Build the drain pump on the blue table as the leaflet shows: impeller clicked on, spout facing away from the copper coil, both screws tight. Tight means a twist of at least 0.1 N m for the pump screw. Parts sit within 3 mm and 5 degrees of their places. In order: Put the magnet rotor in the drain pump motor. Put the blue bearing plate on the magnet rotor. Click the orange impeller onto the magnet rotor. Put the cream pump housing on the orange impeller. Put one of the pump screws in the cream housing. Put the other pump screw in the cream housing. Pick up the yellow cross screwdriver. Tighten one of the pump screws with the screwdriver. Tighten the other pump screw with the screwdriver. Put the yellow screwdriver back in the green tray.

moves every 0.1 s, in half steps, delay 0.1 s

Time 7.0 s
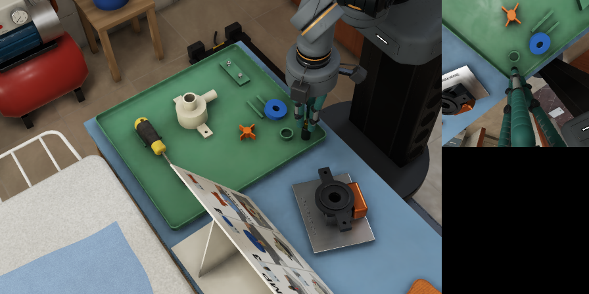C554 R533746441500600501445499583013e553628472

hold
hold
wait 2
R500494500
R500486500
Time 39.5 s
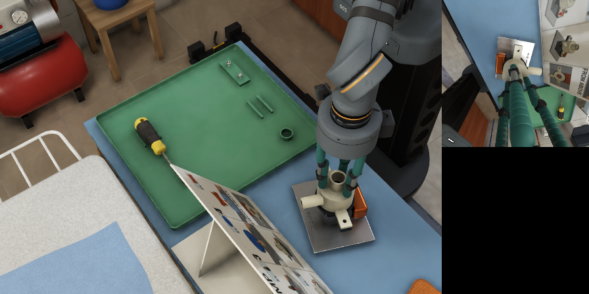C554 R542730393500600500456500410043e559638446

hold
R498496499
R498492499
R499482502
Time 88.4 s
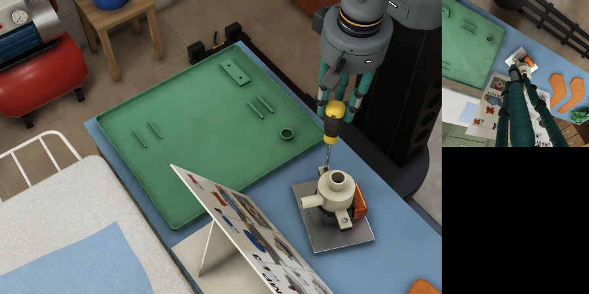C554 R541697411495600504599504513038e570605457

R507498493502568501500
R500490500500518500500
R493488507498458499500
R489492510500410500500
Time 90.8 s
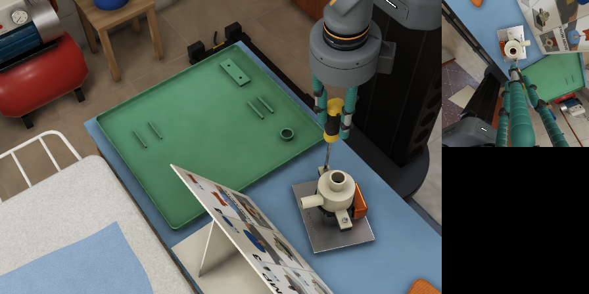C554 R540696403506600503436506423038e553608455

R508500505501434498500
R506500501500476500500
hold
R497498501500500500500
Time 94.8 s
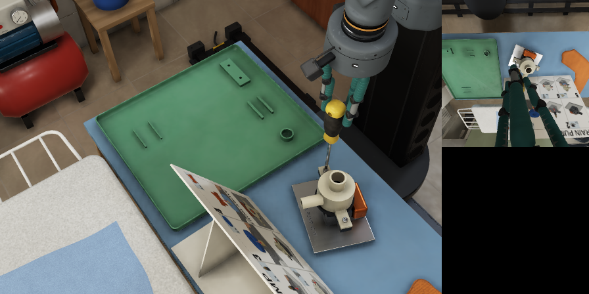C554 R542696410496600506598505479038e572607455

R486498508500390500500
R485500505500386500500
R484500499501386498500
R485498498501386498500
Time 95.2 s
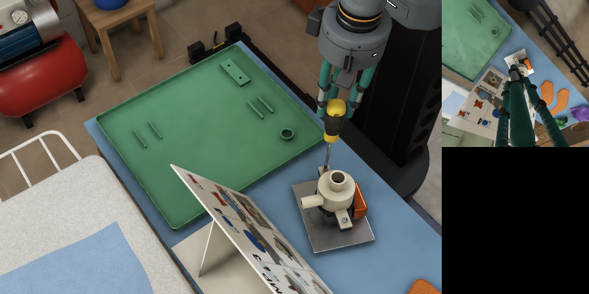C554 R539696411494600502582504556038e570605459

R482500496499386497500
R484500492499386497500
R490500486501386498500
R493500481501384498500
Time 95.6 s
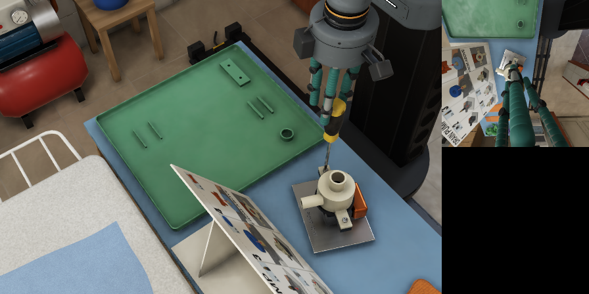C554 R536696410496600497512503599038e565604461

R493500484499386497500
R496500483499386497500
R501500484499386497500
R505500484499386497500
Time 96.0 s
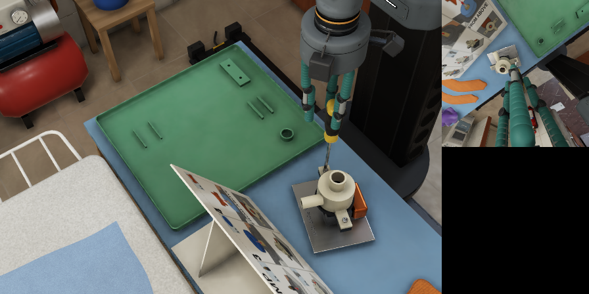C554 R535696406501600496433503574038e559605460

R508500486499386497500e485508486
R512500489498384499500
R518500490500384500500
R517500492501384498500
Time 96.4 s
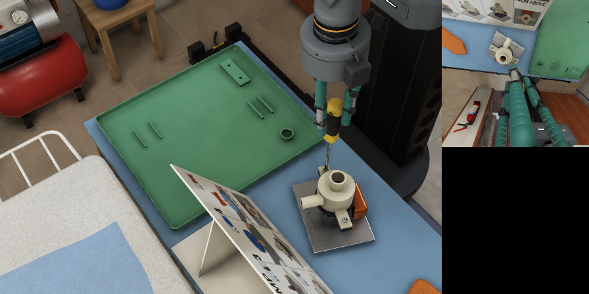C554 R537696403505600498400505498038e555606457

R517500496501384498500
R515500502499386497500
R516498505499386497500
R516498505501394498500
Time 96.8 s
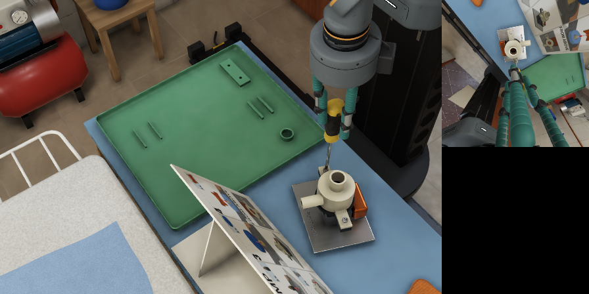C554 R540696403506600503436506423038e553608455

R508500505501432498500
hold
R501500503500496500500
hold
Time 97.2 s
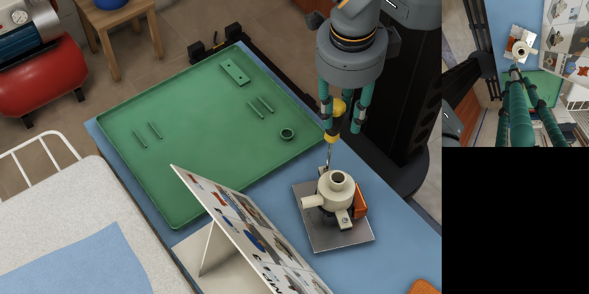C554 R542696404505600505472506404038e553608455

hold
hold
R498500499
hold
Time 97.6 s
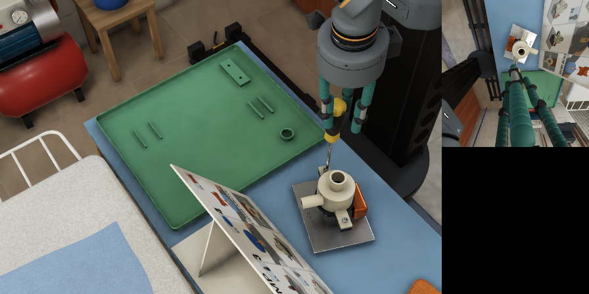C554 R542696404505600505472506404038e553608455

hold
R497500501
hold
R497504501
R498508499
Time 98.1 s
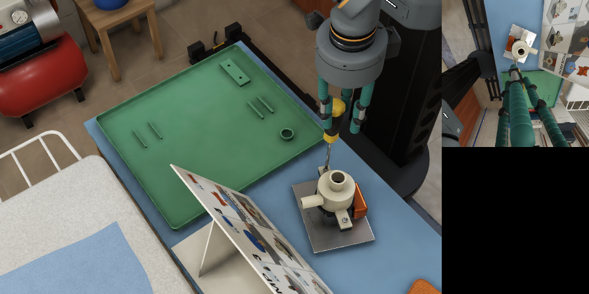C554 R542696404505600505472506404038e553608455

R500510500
R498508499500508500500
R495506497499546502500
R489506495499590502500
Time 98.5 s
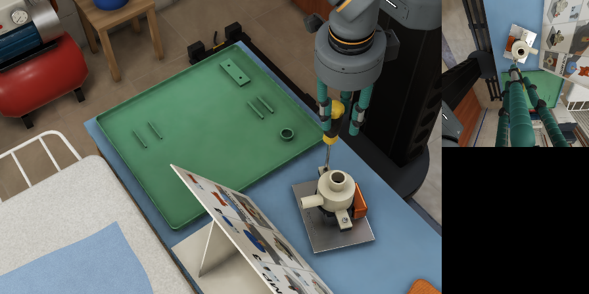C554 R541697404505600505472506404038e553608454

R485508493501612503500
R480508494502616501500
R484506499501614503500
R483506504501616503500
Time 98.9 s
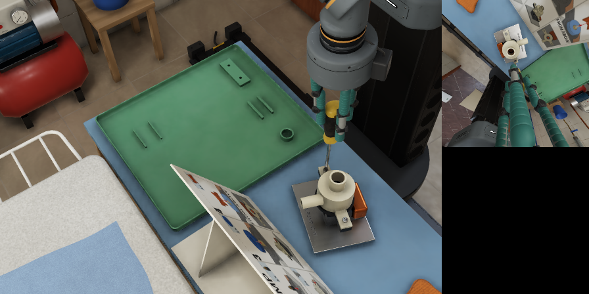C554 R538697402506600502414506450038e552608455

R484506507501618503500
R486506510501618503500e522490509
R492506514501616503500e529490511
R495506516501616503500e529492511
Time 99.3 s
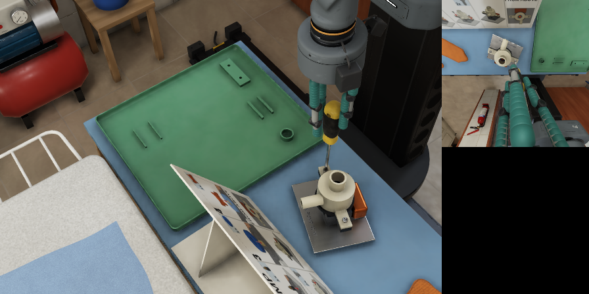C554 R535698404505600497406505533038e555606457

R499506516501616503500
R500506514502616501500
R505506515502616501500
R507506511502616501500
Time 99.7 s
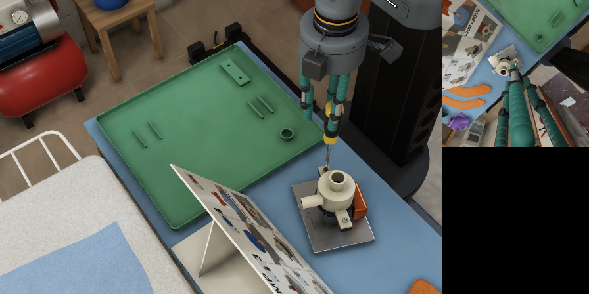C554 R534698408499600496463504593038e560605459

R513506510501616503500
R514506508501616503500
R514506508499616502500
R516506505499616502500
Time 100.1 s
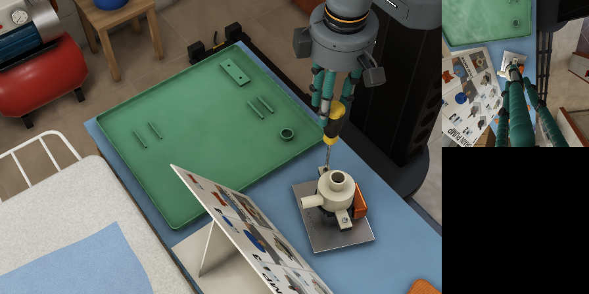C554 R537698410496600499545503589038e566604459

R517506499501616503500
R515506495502616501500
R514506492502616501500
R511506490502608501500
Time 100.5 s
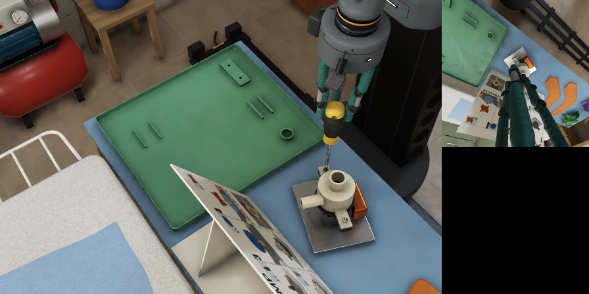C554 R540698411495600502594504534038e570606457

R508498498499568502500
R503490502499518502500
R494488506500458500500
R487494506501410498500
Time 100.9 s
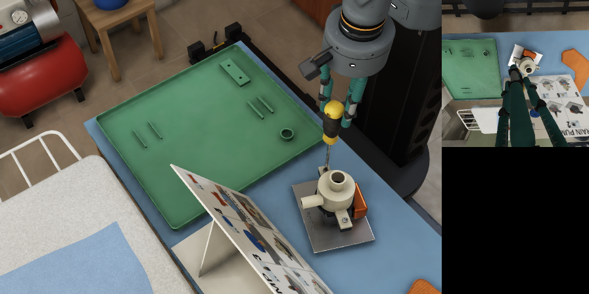C554 R542697410497600505597505475038e571607456

R485500505501390498500
R483500501501386498500
R484498499499386497500
R485500498499386497500
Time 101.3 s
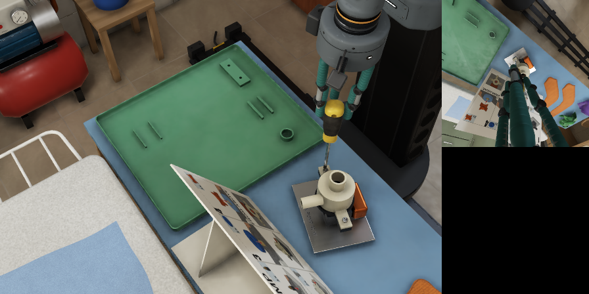C554 R539696411495600502588503547038e569605458

R484500495498386499500
R485500490499386497500
R487498487499386497500
R491500485499386497500
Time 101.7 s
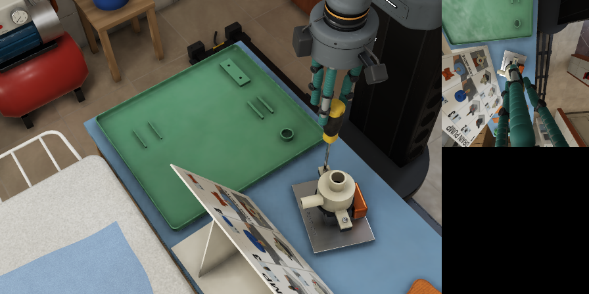C554 R535696410496600498522503597038e564604460

R497500486498384499500
R501500487498386499500e480506490
R502500482499386497500
R506500480501386498500
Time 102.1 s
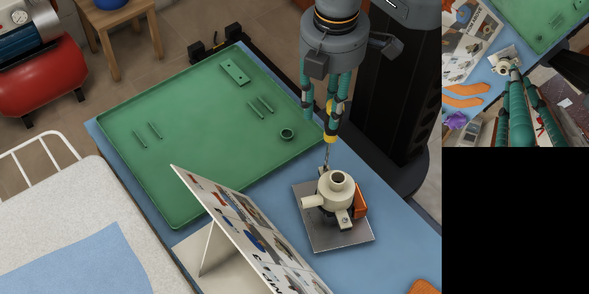C554 R534696407501600496441504581038e559605460

R510502485500384500500
R514500490498384499500
R514498492499384497500
R515498495499386497500
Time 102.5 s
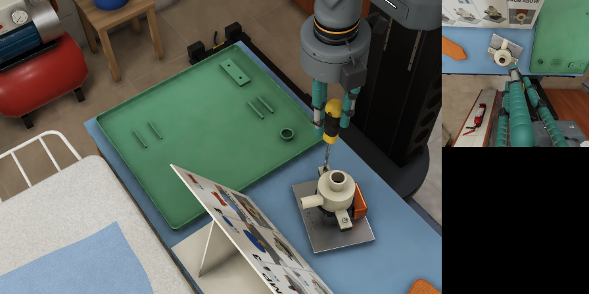C554 R536696403504600498400504508038e555606457

R515502498499386497500
R517502499501386498500
R517500503501386498500
R512498507499394497500
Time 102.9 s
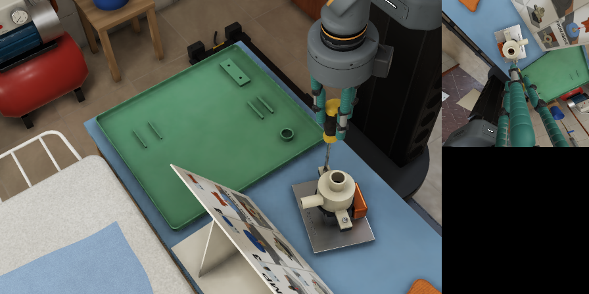C554 R540696403506600503429506430038e553608455

R507500507499434497500
R502500504500476500500
hold
hold
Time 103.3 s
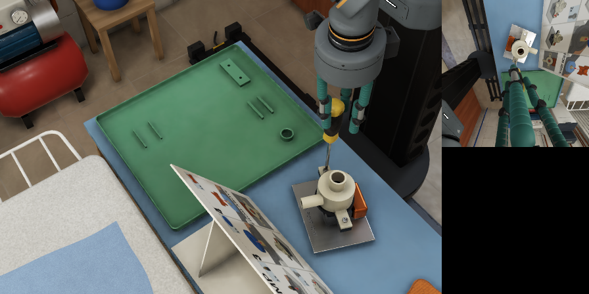C554 R541696404505600505472506404038e552608455

hold
hold
R500502500
R499506502
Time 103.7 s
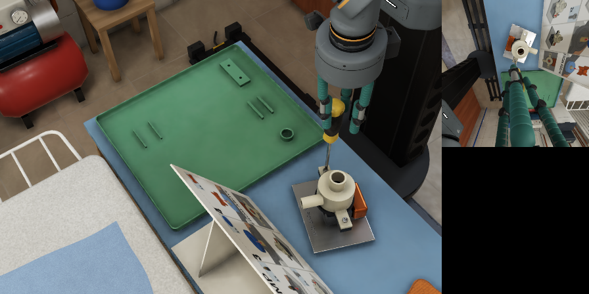C554 R541696404505600505472506404038e552608455

R499510502
R498510499500508500500
R493506496500548500500
R489506491502592501500
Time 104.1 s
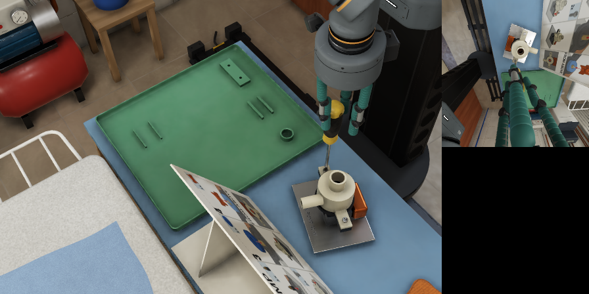C554 R541698404505600505466506406038e552608455

R484506492502612501500
R483506497502614501500
R485506502500590500500e508494505
R489506503500562500500e510494504
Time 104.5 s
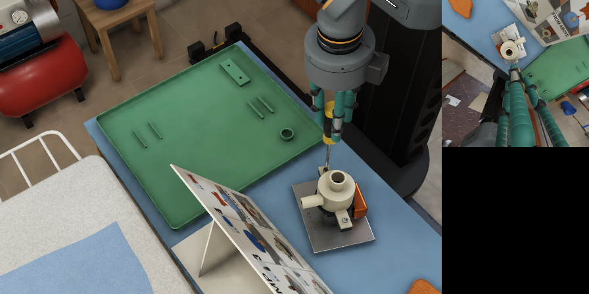C554 R538698403507600501410507458038e552608455

R493506500502550501500e507496504
R494506501502548501500
R492506505500548500500
R492506505500548500500
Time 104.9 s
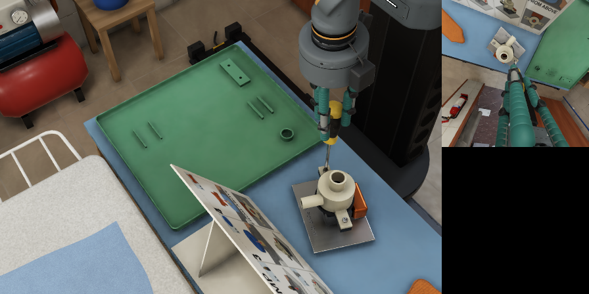C554 R536698403507600499400506494038e553607455

R496506502502548501500
R496506502502546501500
R497506505502546501500
R496506507500548500500
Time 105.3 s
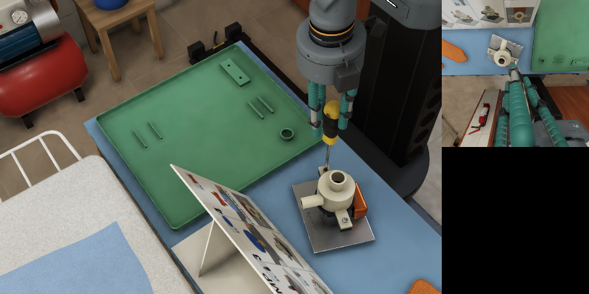C554 R535698404505600498404506528038e554607457

R498506503502548501500
R500506504502548501500
R500506504502548501500
R497506508500546500500
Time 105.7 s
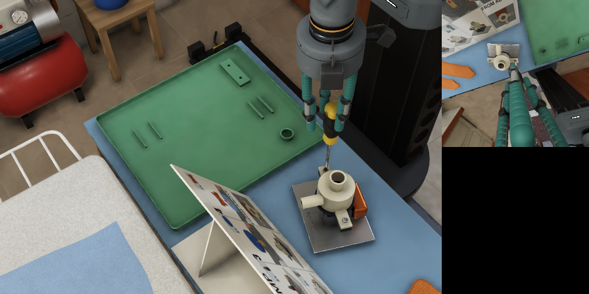C554 R535698405503600497419505559038e556606458

R499506506500536500500
R499500497500492500500
hold
hold
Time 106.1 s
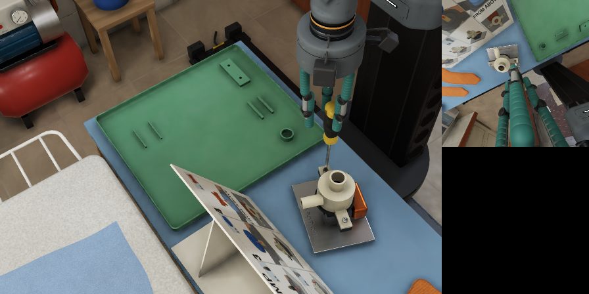C554 R534698405503600496425505566038e557605459

hold
hold
R500504500
R500506500500504500500
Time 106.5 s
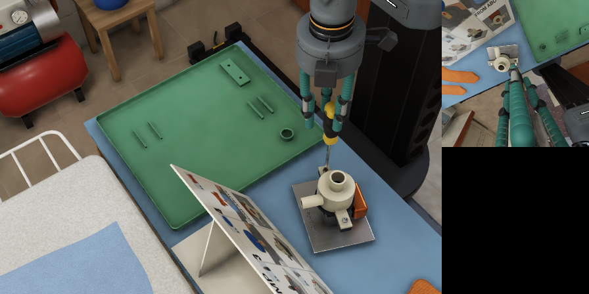C554 R534698406503600496425505566038e556605458

R499506502500514500500
R498506503500526500500
R499506502502532501500
R500506500502532501500
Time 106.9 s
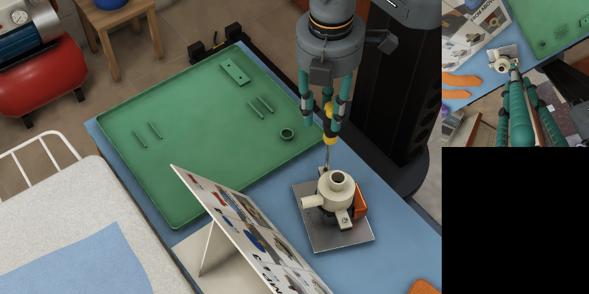C554 R534698406503600496434505575038e557605459

R499506502500522500500
hold
hold
hold
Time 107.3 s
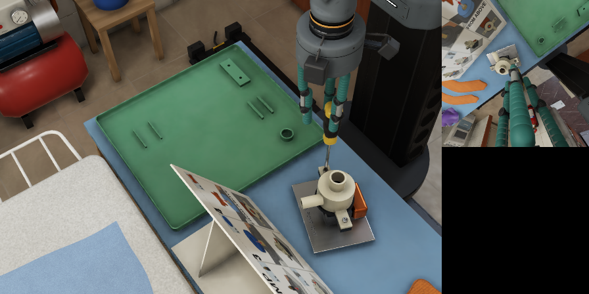C554 R534698407502600496442504582038e557605459

R501506498500500500500
R501504498500496500500
R501498498500492500500
R502490497500488500500
R502480497500488500500
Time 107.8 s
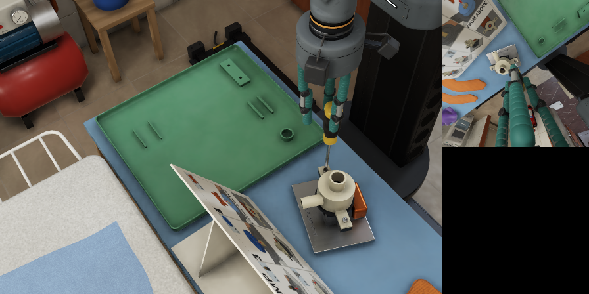C554 R534698406502600496441504580038e557605459

R507476497500488500500
R524482496499470502500
R542492493497446501500
R557496484497422501500
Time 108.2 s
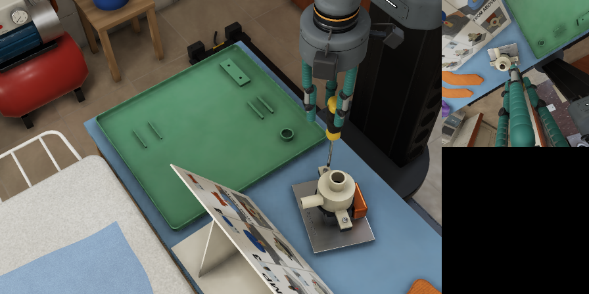C554 R536694406502600496429504570038e558604460

R559496471498406499500
R556498455501398498500
R550498446501396498500
R544500445498396499500
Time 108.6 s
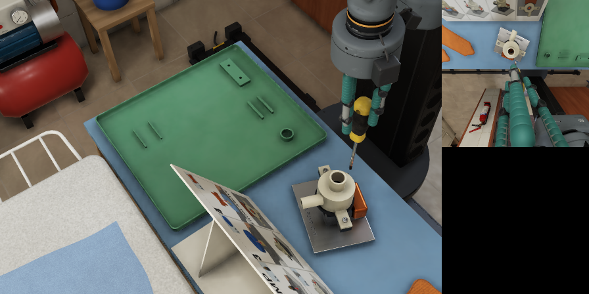C554 R548693400504600497401505512038e561605456

R533500443498396499500
R521500444498396499500
R507502443498396499500
R493504451498396499500
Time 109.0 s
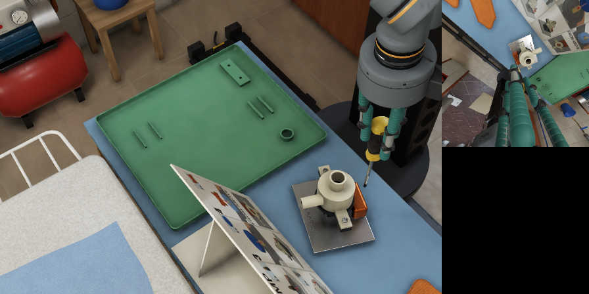C554 R556693388506600502421506439038e561613444

R482504461498396499500
R475504472497398501500
R468506483497408501500
R472504487500432500500
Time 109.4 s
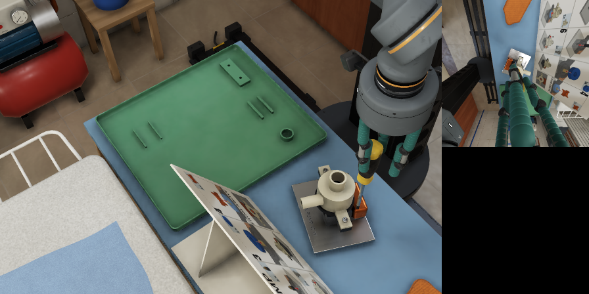C554 R553693379504600505485505401038e558623434

R483502494500460500500
R497500498499482502500
R500498500499494502500
hold
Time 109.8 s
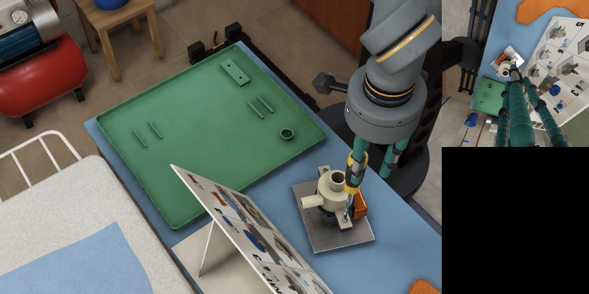C554 R548694377503600505520505402038e556626431

hold
hold
R502508501
R503516502
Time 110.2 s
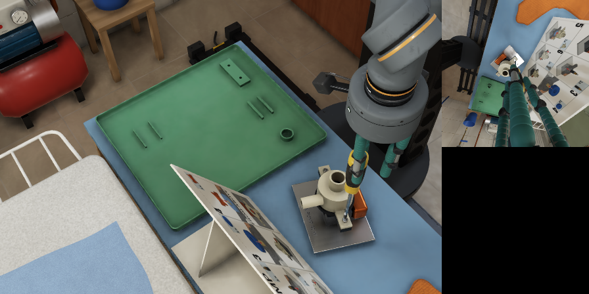C554 R549694377502600505521505402038e556626431

R502516501
R498510499
R497510501
R500514496502508501500
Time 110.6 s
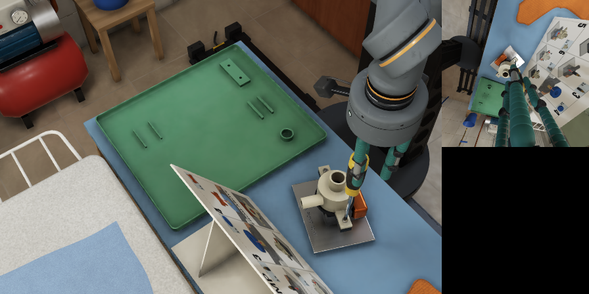C554 R549696377502600505521505402038e556625432

R496514491502546501500
R490514486501588498500
R484514488499610497500
R482514487501616498500
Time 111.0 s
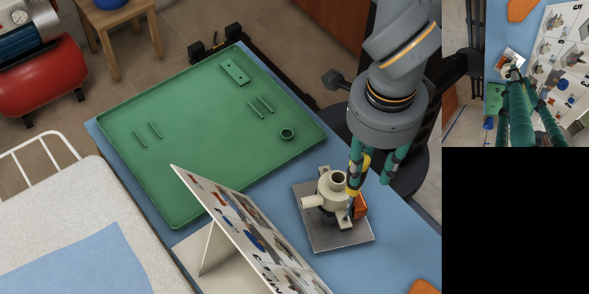C554 R549696376503600505489505401038e556627430

R479514492501616498500
R483514494500614500500
R481512500500614500500e504482512
R484512499502614501500e510484511
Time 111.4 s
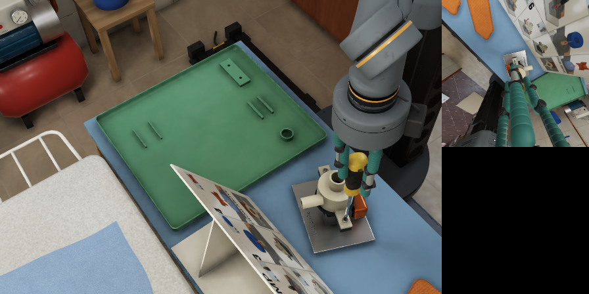C554 R545697375506600501418505443038e554626431

R486512503502614501500e508480514
R487512509502614501500e511478516
R487512513500614500500e514478518
R492512516500614500500e519480514
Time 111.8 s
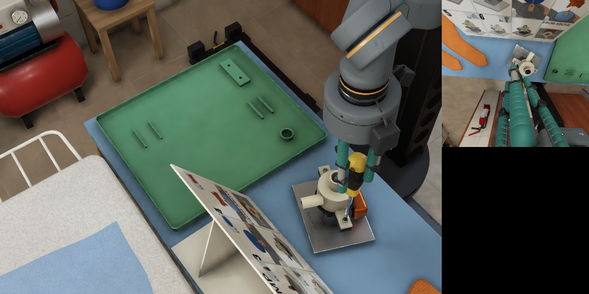C554 R542697376504600497403505523038e556622434

R494512513503614499500
R499512513503614499500
R505512515502614501500
R506512518500614500500
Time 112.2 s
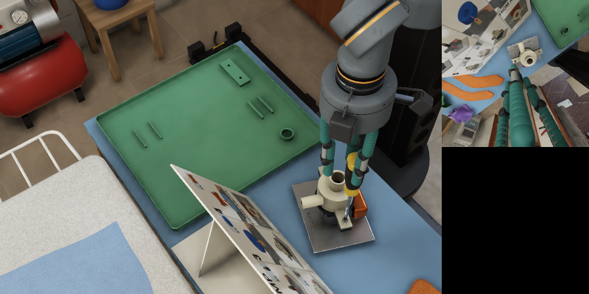C554 R540697379501600495453505588038e559618438

R509512515500612500500
R514512508502614501500
R513512506503616499500
R517512503502614501500
